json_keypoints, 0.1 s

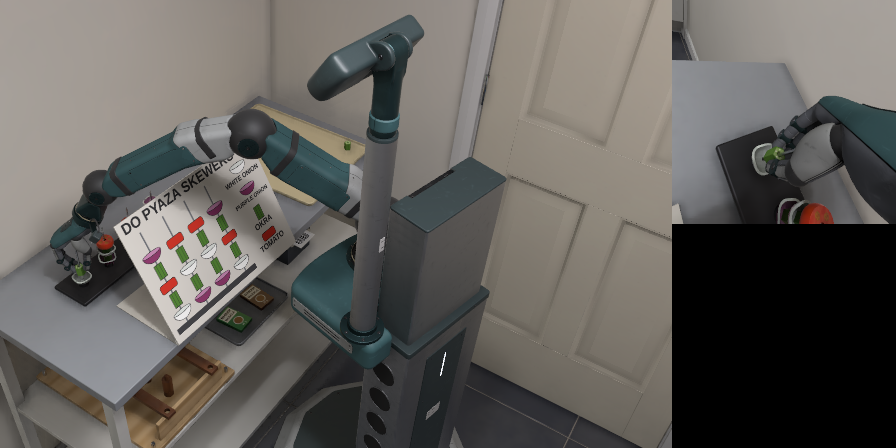R 538 472 70, -12 -11 -99, 72 68 -16, 10, tips 15 32 124, 21 60 125, 4 54 125. Base. Camera -736 985 1345, 52 -55 -66, -70 -72 5
{"arm": {"points": [552.0, 484.4, 188.4, 527.4, 461.5, 72.3, 548.8, 481.6, 67.6], "thumb": [15.1, 31.9, 124.0], "index": [21.0, 59.6, 125.1], "middle": [4.2, 53.7, 124.7]}, "base": [0.0, 0.0, 0.000]}

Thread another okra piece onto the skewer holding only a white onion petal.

{"arm": {"points": [551.9, 484.2, 175.5, 531.0, 464.6, 58.5, 545.4, 478.1, 55.4], "thumb": [16.2, 38.7, 122.2], "index": [20.6, 54.8, 123.6], "middle": [4.5, 51.3, 123.8]}}
